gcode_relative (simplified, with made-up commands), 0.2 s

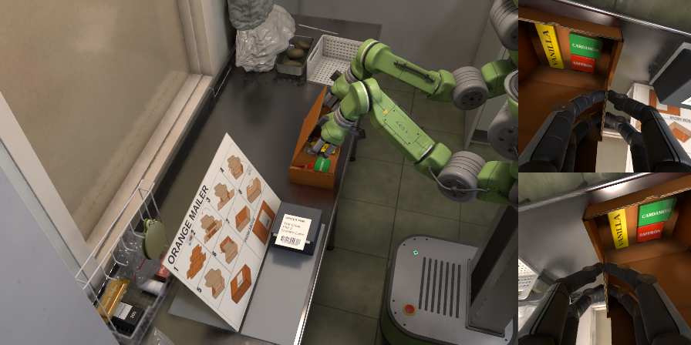R 540 -114 953, 48 -6 -88, 19 98 4, 0, tips 18 -7 147, 18 7 145, -18 9 147, -18 -5 146. L 539 74 954, 49 2 -87, -17 98 -8, 0, tips 18 8 146, 18 -6 146, -18 -9 147, -18 5 145. Base. Camera 350 1057 1998, 23 -62 -75, -96 -29 -5

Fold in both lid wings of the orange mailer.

T1 G91 G1 X10.3 Y-8.9 Z5.9 A-0.6 B6.0 C2.6 S0.0
T1 M100 (thumb) 0.1 -4.3 1.6
T1 M100 (index) 0.0 5.1 2.1
T1 M100 (middle) 0.0 6.4 2.3
T1 M100 (ring) 0.0 -4.7 1.9
T2 G91 G1 X10.4 Y8.4 Z6.2 A0.9 B6.3 C-2.6 S0.0
T2 M100 (thumb) 0.1 4.8 1.5
T2 M100 (index) 0.0 -5.1 2.2
T2 M100 (middle) 0.0 -6.6 2.3
T2 M100 (ring) 0.0 4.9 2.0
